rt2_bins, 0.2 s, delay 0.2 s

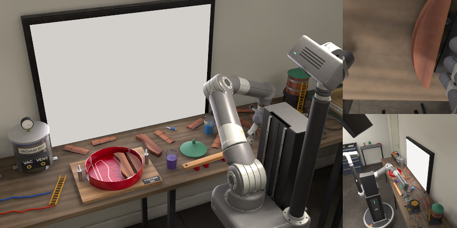R -360 -470 42, -10 -1 -99, -99 -10 10, 135, tips 0 -80 176, 30 78 178, 0 78 179, -30 78 179. Base. Camera 776 955 1226, -34 -79 -51, -92 39 1

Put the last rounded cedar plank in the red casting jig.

0 128 128 125 129 124 128 29 128 128 128 128 128 128 128 128 128 128 128 128 128 128 128
